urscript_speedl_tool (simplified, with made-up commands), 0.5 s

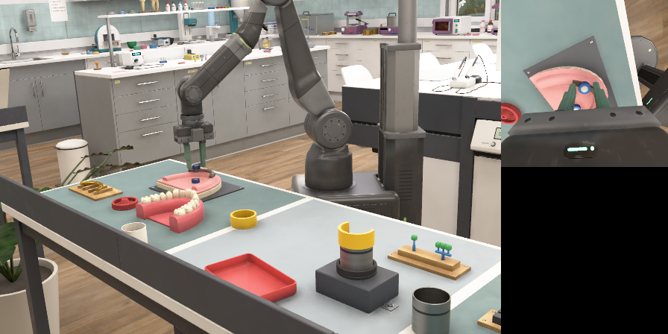R -188 452 1683, 0 100 0, 91 0 40, 33. Base. Camera 515, -1 27 96, 100 5 0

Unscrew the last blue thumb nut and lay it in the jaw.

speedl(in_tool([-0.001, -0.001, 0.000, 0.00, 0.00, 1.14]), a=5)
rq_move(255)
set_base([0.000, 0.000, 0.000])
